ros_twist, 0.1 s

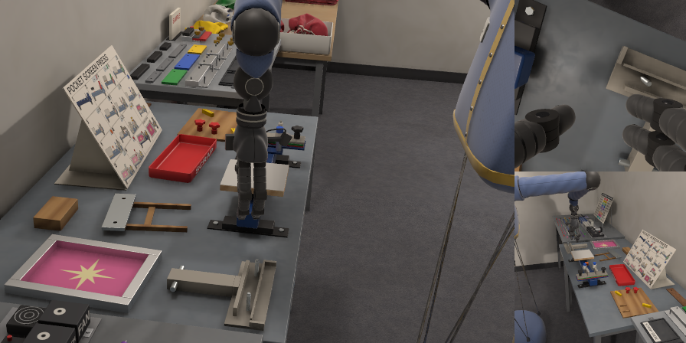R 606 87 142, 0 1 -100, -27 96 1, 44, tips 0 -34 176, 15 32 178, -15 32 178. Base. Camera 487 1346 801, 7 -90 -42, -99 -10 5

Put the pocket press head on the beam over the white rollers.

twist: {linear: {x: 0.040, y: 0.210, z: -0.107}, angular: {x: -0.05, y: 0.01, z: -0.54}}
gripper: {position: 0.052}
thumb: {thumb_x: 0.000, thumb_y: 0.000, thumb_z: 0.000}
index: {index_x: 0.000, index_y: 0.000, index_z: 0.000}
middle: {middle_x: 0.000, middle_y: 0.000, middle_z: 0.000}
cmd_vel: {linear: {x: 0.000, y: 0.000}, angular: {z: 0.00}}
